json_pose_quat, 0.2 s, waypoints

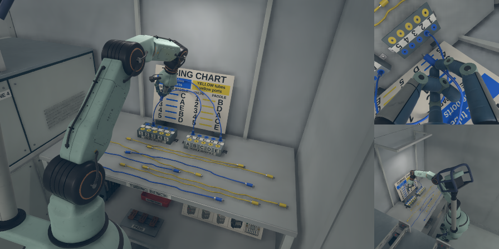R 617 -5 234, 21 34 -92, 88 34 33, 13, tips 0 28 100, 10 0 143, -6 -1 142. Base. Camera -447 -423 712, 84 22 -49, 28 -96 4
{"arm": {"position": [0.617, -0.005, 0.234], "rotation": [0.005, -0.539, -0.817, -0.205], "gripper": 0.013, "thumb": [0.000, 0.028, 0.100], "index": [0.010, 0.000, 0.143], "middle": [-0.006, -0.001, 0.142]}, "base": [0.000, 0.000, 0.000]}

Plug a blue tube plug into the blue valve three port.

{"arm": {"position": [0.606, 0.008, 0.165], "rotation": [-0.148, -0.493, -0.806, -0.292], "gripper": 0.012, "index": [-0.003, -0.001, 0.136], "middle": [0.010, -0.003, 0.132]}}
